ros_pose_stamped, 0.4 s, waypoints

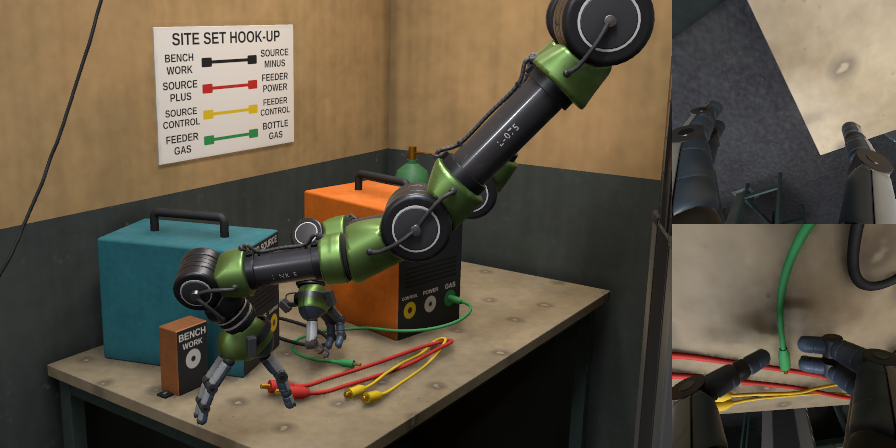R 537 -170 26, -29 -3 -96, -20 -98 9, 27, tips 0 -22 130, 12 21 130, -12 22 131. L 600 222 83, 2 -1 -100, -85 -52 -1, 126, tips 0 75 145, 12 -74 147, -12 -74 147. Base. Camera 204 1508 712, 18 -95 -24, -98 -19 0
right_pose: {position: {x: 0.5373, y: -0.1700, z: 0.0258}, orientation: {x: 0.983, y: -0.106, z: -0.146, w: 0.031}}
right_gripper: {position: 0.0266}
right_thumb: {thumb_x: 0.0000, thumb_y: -0.0222, thumb_z: 0.1296}
right_index: {index_x: 0.0115, index_y: 0.0214, index_z: 0.1303}
right_middle: {middle_x: -0.0115, middle_y: 0.0215, middle_z: 0.1307}
left_pose: {position: {x: 0.6000, y: 0.2221, z: 0.0825}, orientation: {x: -0.873, y: 0.488, z: -0.010, w: 0.002}}
left_gripper: {position: 0.1261}
left_thumb: {thumb_x: 0.0000, thumb_y: 0.0752, thumb_z: 0.1454}
left_index: {index_x: 0.0115, index_y: -0.0741, index_z: 0.1465}
left_middle: {middle_x: -0.0115, middle_y: -0.0741, middle_z: 0.1465}
base: {forward: 0.0000, left: 0.0000, turn_left: 0.000}

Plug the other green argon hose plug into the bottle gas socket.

right_pose: {position: {x: 0.5201, y: -0.1658, z: 0.0070}, orientation: {x: 0.983, y: -0.106, z: -0.144, w: 0.031}}
right_index: {index_x: 0.0115, index_y: 0.0220, index_z: 0.1300}
right_middle: {middle_x: -0.0115, middle_y: 0.0210, middle_z: 0.1300}
left_pose: {position: {x: 0.5992, y: 0.2221, z: 0.0828}, orientation: {x: -0.873, y: 0.488, z: -0.011, w: 0.003}}
